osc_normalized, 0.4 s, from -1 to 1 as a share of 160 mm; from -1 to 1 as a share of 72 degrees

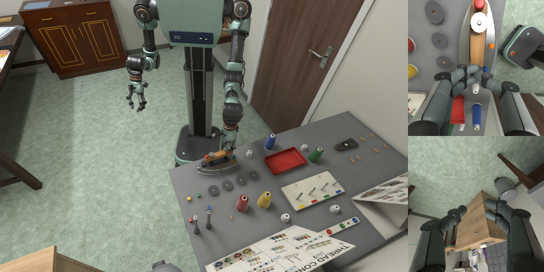R 391 -278 188, 39 -11 -91, 36 93 5, 32, tips 0 -25 145, 12 24 147, -12 24 147. L 573 232 148, 1 0 -100, -89 -46 0, 0, tips 0 4 142, 12 -4 144, -12 -4 143. Base. Camera 1189 199 942, -65 -8 -76, -12 99 0

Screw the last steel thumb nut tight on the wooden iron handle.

[-0.002, -0.001, 0.001, 0.000, 0.000, 0.000, 0.49, 0.000, 0.000, 0.000, 0.000, 0.000, 0.000, 0.000, 0.000, 0.000, 0.009, 0.001, 0.018, 0.000, -0.003, 0.071, 0.91, 0.000, 0.070, 0.034, 0.000, -0.084, 0.032, 0.000, -0.058, 0.023, 0.000, 0.000, 0.000]
